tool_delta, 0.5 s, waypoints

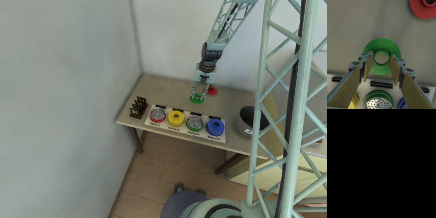R 246 669 645, 0 100 3, 96 1 -26, 43. Base. Camera 758, 0 79 62, 100 0 0

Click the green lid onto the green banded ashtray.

R353512478500497500494 B500500500
